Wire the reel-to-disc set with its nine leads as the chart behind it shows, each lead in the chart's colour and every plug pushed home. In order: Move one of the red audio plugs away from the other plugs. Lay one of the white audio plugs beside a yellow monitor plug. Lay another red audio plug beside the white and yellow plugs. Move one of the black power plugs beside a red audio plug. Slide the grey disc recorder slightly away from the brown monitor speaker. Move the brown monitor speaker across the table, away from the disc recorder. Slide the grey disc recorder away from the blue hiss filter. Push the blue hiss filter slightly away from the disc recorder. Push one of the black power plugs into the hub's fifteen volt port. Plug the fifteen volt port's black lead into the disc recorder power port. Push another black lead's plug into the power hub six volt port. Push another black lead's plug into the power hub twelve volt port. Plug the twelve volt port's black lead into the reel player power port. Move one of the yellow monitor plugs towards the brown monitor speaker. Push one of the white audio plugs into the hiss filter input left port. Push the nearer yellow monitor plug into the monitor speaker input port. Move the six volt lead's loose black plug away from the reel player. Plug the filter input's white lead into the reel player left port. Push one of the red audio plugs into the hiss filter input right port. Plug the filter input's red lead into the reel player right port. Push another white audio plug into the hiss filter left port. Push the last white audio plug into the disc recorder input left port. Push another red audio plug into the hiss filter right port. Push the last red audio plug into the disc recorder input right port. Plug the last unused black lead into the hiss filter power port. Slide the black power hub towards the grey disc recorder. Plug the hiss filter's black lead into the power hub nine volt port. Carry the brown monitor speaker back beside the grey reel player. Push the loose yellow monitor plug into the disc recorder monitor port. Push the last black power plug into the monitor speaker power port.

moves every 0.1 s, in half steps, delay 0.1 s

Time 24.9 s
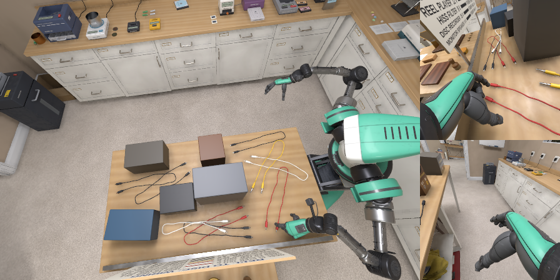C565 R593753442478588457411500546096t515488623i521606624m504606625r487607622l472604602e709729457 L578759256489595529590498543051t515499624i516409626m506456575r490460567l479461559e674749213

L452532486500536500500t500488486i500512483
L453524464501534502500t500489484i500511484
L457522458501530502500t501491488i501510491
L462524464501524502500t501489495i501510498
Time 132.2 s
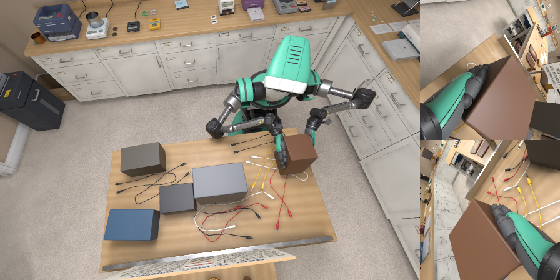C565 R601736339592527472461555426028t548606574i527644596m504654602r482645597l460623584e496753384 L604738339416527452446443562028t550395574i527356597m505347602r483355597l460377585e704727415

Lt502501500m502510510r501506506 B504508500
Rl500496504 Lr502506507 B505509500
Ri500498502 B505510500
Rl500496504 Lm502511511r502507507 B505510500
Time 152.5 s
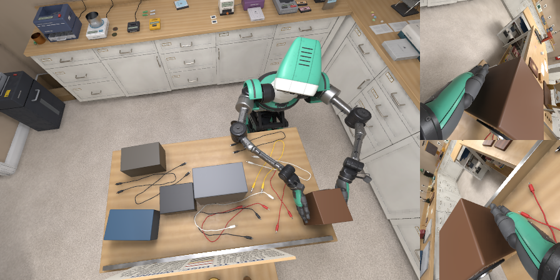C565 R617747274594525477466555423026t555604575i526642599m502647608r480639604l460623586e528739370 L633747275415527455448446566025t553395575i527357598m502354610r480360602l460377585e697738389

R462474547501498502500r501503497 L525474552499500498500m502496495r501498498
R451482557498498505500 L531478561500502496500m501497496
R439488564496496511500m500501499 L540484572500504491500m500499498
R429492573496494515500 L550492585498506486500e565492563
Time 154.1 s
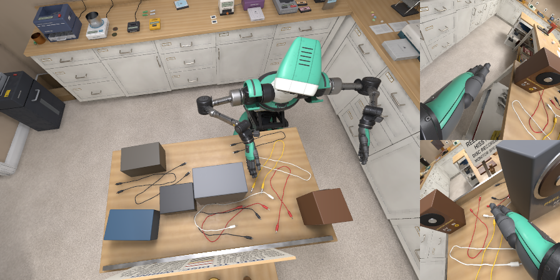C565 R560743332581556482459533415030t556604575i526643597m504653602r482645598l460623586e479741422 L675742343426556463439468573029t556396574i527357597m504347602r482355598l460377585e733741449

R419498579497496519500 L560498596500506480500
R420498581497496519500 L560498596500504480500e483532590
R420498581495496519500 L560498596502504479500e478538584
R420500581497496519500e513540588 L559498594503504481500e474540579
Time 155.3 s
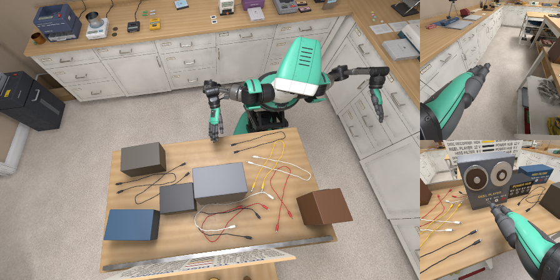C565 R509743381555581479454508411030t556604575i526643597m504653602r482645598l460623586e487763473 L712742404453582467434492575029t556396574i527357597m504347602r482355598l460377585e715764497

R432498569500500515500e524522524 L551496580502500484500
R452498550499500512500e516518512 L537498560501500487500e482520508
R471500528500500509500 L522500534e492512501
L511500515
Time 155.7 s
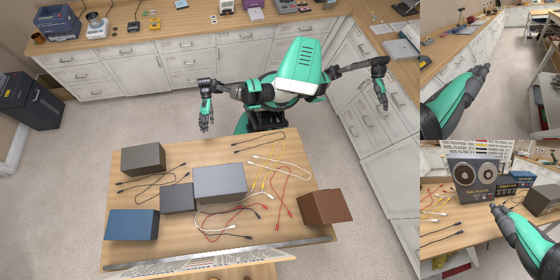C565 R495743395546586477454502411030t556604575i526643597m504653602r482645598l460623586e493768480 L723742421462587467434500575029t556396574i527357597m504347602r482355598l460377585e708769502

R496500502 L503498503502500499500
hold
hold
L500500500
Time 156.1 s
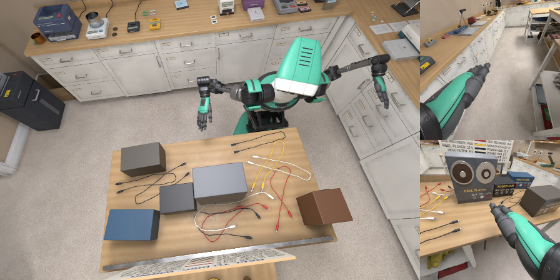C565 R494743396544587478453501411030t556604575i526643597m504653602r482645598l460623586e493768480 L724742423463587468434500575029t556396574i527357597m504347602r482355598l460377585e708769502

hold
L499500498
L497500499
hold
hold
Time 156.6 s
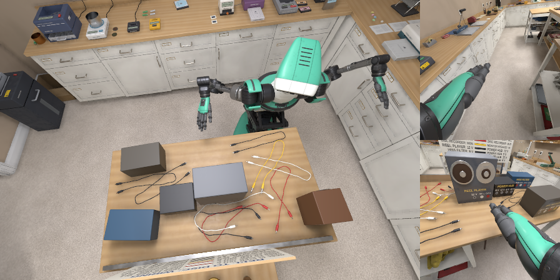C565 R494743396544587478454501411030t556604575i526643597m504653602r482645598l460623586e493768480 L724742422463587468434500575029t556396574i527357597m504347602r482355598l460377585e708769502

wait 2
B499497500
B498494500
B498490500
B497487500
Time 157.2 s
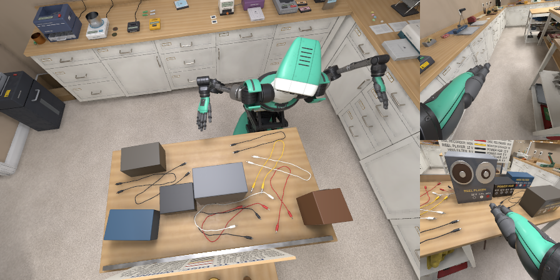C565 R493743397544587478454501411030t556604575i526643597m504653602r482645598l460623586e492768480 L723742423463587468434500575029t556396574i527357597m504347602r482355598l460377585e707769502

B496483500
B495481500
B494478500
B493474500
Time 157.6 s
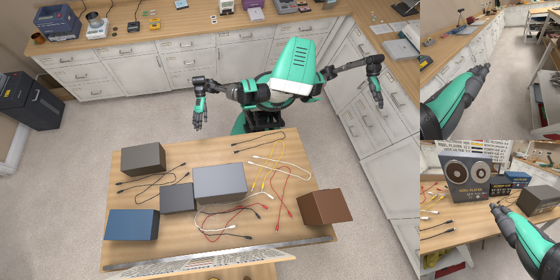C565 R486743397544587478454501411030t556604575i526643597m504653602r482645598l460623586e485768481 L716742423463587468434500575029t556396574i527357597m504347602r482355598l460377585e700769503

B493471500
B492468500
B491465500
B490463500
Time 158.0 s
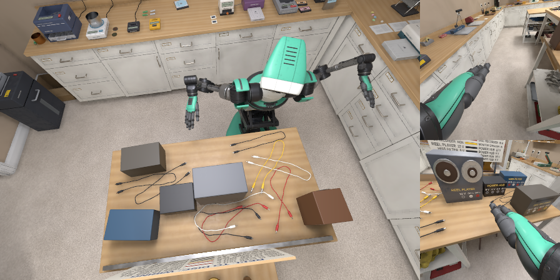C565 R474743399544587478453501411030t556604575i526643597m504653602r482645598l460623586e473768483 L704742425463587468434500575029t556396574i527357597m504347602r482355598l460377585e688769505

B490461500
B489458500
B488455500
B488453500
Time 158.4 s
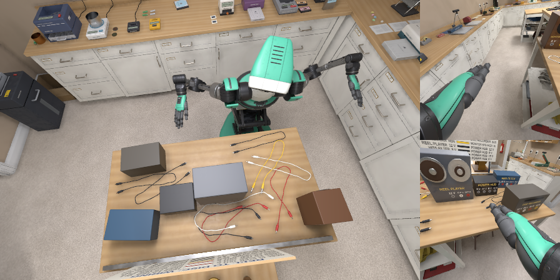C565 R457743402544587478454501411030t556604575i526643597m504653602r482645598l460623586e457768485 L687742428463587468434500575029t556396574i527357597m504347602r482355598l460377585e671769507

B488451500
B487449500
B486447500
B486446500
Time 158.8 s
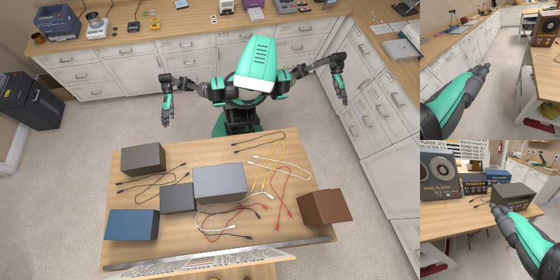C565 R436743404544587478453501411030t556604575i526643597m504653602r482645598l460623586e436768488 L667742430463587468434500575029t556396574i527357597m504347602r482355598l460377585e650769510

B485444500
B485443500
B485442500
B485442500
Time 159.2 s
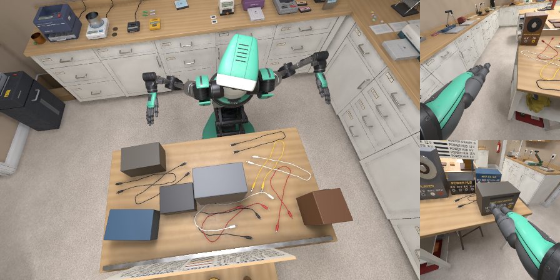C565 R412743408544587478454501411030t556604575i526643597m504653602r482645598l460623586e412768491 L643742434463587468434500575029t556396574i527357597m504347602r482355598l460377585e627769514

B485441500
B485440500
B484440500
B484440500
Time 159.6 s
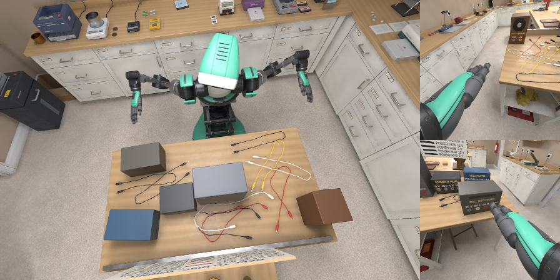C565 R387743411544587478453501411030t556604575i526643597m504653602r482645598l460623586e387768495 L617742438463587468434500575029t556396574i527357597m504347602r482355598l460377585e601769517

B485440499
B485440500
B485441500
B485442500
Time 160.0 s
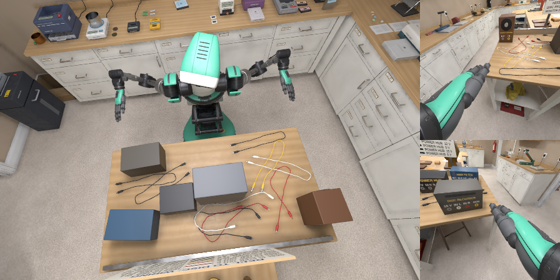C565 R361743415544587478453501412030t556604575i526643597m504653602r482645598l460623586e361768499 L592742441463587468434500575029t556396574i527357597m504347602r482355598l460377585e576769521

B485443500
B485444500
B486445500
B486446500
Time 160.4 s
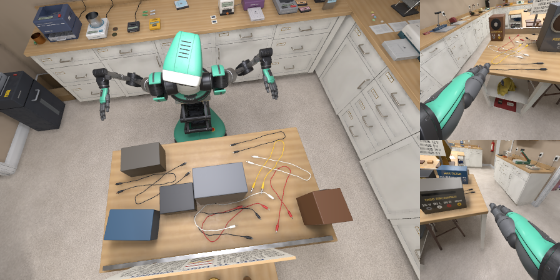C565 R337743419544587478453501412030t556604575i526643597m504653602r482645598l460623586e336768502 L567742445463587468434500575029t556396574i527357597m504347602r482355598l460377585e551769524

B486447500
B487449500
B488452500
B488454500
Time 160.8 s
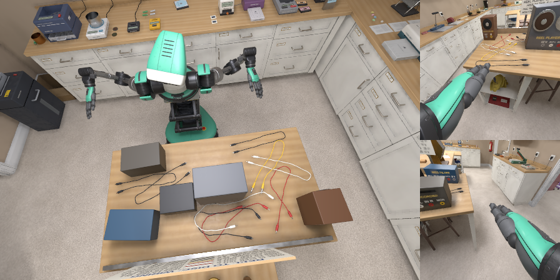C565 R311743423544587478453501411030t556604575i526643597m504653602r482645598l460623586e309768506 L542742449463587468434500575029t556396574i527357597m504347602r482355598l460377585e523769528

B488456500
B489458500
B490461499
B491464500
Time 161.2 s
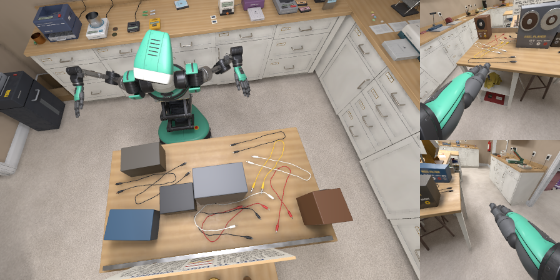C565 R293743425544587478453501412030t556604575i526643597m504653602r482645598l460623586e291768509 L523742451463587468434500575029t556396574i527357597m504347602r482355598l460377585e505769531

B491466500
B492469500
B493472500
B494475500
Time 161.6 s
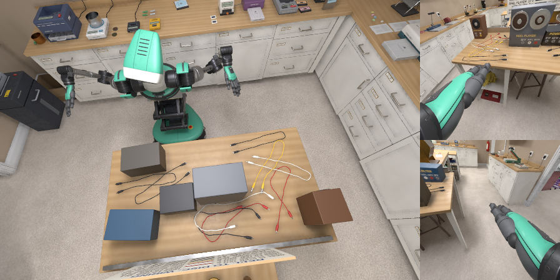C565 R280743427544587478453501412030t556604575i526643597m504653602r482645598l460623586e280768511 L510742453463587468434500575029t556396574i527357597m504347602r482355598l460377585e495769532

B494478500
B495482500
B496485500
B497488500
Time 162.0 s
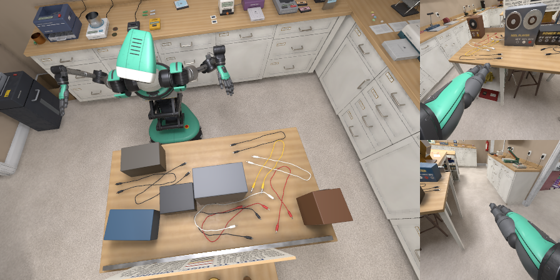C565 R270744428544587478453501412030t556604575i526643597m504653602r482645598l460623586e270768512 L501742454463587468434500575029t556396574i527357597m504347602r482355598l460377585e485769534

B498491500
B499494500
hold
hold
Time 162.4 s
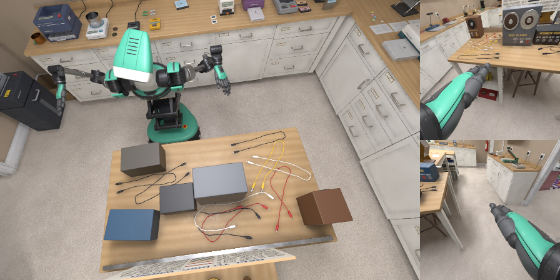C565 R266744429544587478453501412030t556604575i526643597m504653602r482645598l460623586e266768512 L497742455463587468434500575029t556396574i527357597m504347602r482355598l460377585e481769534

hold
R513500490501500497500 L490502487500500504500
R526504475501500493500 L476504471499500507500
R549506457503498486500 L459506450499500513500
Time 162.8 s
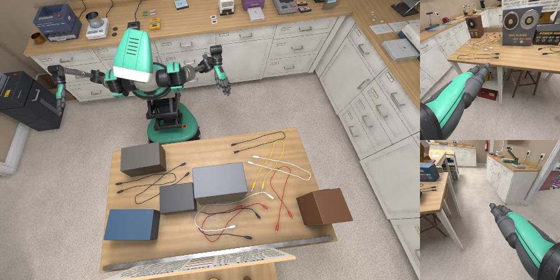C565 R268743428545586478453502412030t556604575i526643597m504653602r482645598l460623586e266768512 L495742453462587468434499575029t556396574i527357597m504347602r482355598l460377585e481769534

R565506443503498481500 L447508434499500518500
R576508434504500479500e476482471 L438510423498500521500e526482480
R579508431504500479500 L434512420499498522500e530478474
R581508430504500479500 L434510420499498522500e532474473
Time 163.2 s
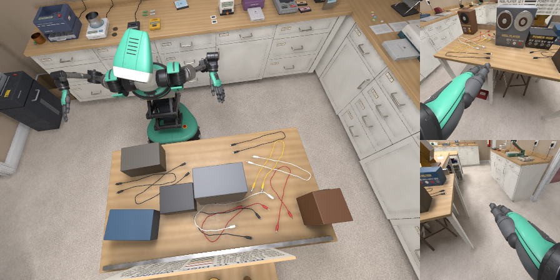C565 R280745418555581480455509411030t556604575i526643597m504653602r482645598l460623586e262765508 L485743441453582468435492575029t556396574i527357597m504347602r482355598l460377585e485766532

R581510430503500477500 L434512420499496522500e533470470
R579508431503502477500 L434510420497496523500e533470461
R579508431504502479500 L434512420497496523500e536468458
R581508430502502479500 L434508420497496523500e537464449
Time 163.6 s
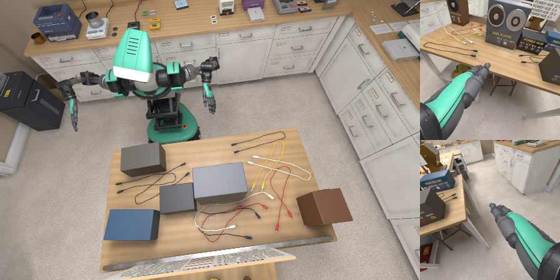C565 R298747403567572483457519412030t556604575i526643597m504653602r482645598l460623586e256759499 L471745424441573467436482574029t556396574i527357597m504347602r482355598l460377585e492760525

R581508430503504477500 L434510420497496523500e536464443
R581508430503504477500 L434510420497494523500e535466435
R581508430504504479500 L434510420499494522500
R581508430504504479500 L433510418499494522500
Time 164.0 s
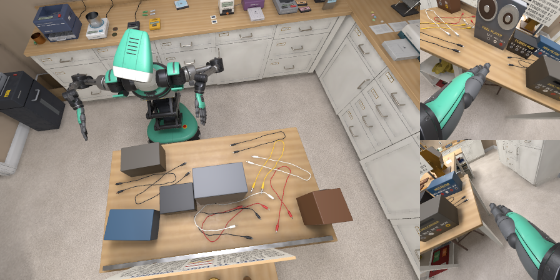C565 R317748387578560484460530413030t556604575i526643597m504653602r482645598l460623586e250750481 L455747404429561464438471573029t556396574i527357597m504347602r482355598l460377585e502750509

R579508431504506479500 L435508417499494522500
R579508431504506479500 L436508419499492522500
R581508430504506479500 L436508419499492522500
R581508430504506479500 L433508418499492522500
